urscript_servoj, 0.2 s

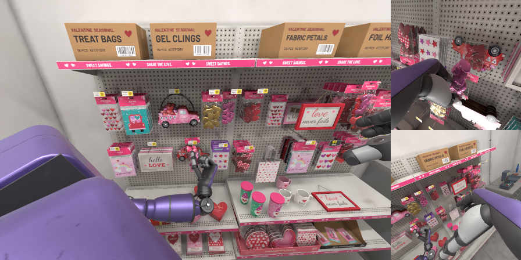R joints 91 37 -50 136 -111 87 -61, 551 -11 1660, 9 75 -65, 99 -12 -1, 168, tips 26 -19 216, 37 182 218, 7 183 219, -22 184 213, -49 181 180. L joints 18 39 -46 89 -78 -84 -19, 737 657 1218, 11 73 67, -98 -2 18, 0, tips 24 -67 217, 29 -94 219, 12 -79 109, -18 -75 98, -39 -73 89. Torso joints 747. Camera 104 62 1816, 66 61 -44, 67 -74 -1
servoj([1.5956, 0.6389, -0.8695, 2.3654, -1.9304, 1.5260, -1.0625]) # right
rq_move(0) # right
set_thumb([0.026, -0.019, 0.216]) # right
set_index([0.037, 0.182, 0.218]) # right
set_middle([0.007, 0.183, 0.219]) # right
set_ring([-0.022, 0.184, 0.213]) # right
set_little([-0.049, 0.181, 0.180]) # right
servoj([0.3064, 0.6770, -0.7980, 1.5541, -1.3625, -1.4586, -0.3254]) # left
rq_move(255) # left
set_thumb([0.024, -0.067, 0.217]) # left
set_index([0.029, -0.094, 0.219]) # left
set_middle([0.012, -0.079, 0.109]) # left
set_ring([-0.018, -0.075, 0.098]) # left
set_little([-0.039, -0.073, 0.089]) # left
set_torso([0.747])

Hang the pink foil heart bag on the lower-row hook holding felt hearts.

set_thumb([0.026, -0.018, 0.216]) # right
servoj([0.3169, 0.6769, -0.7941, 1.5358, -1.3576, -1.4460, -0.3145]) # left
set_thumb([0.027, -0.078, 0.214]) # left
set_index([0.030, -0.084, 0.216]) # left
set_little([-0.037, -0.073, 0.090]) # left
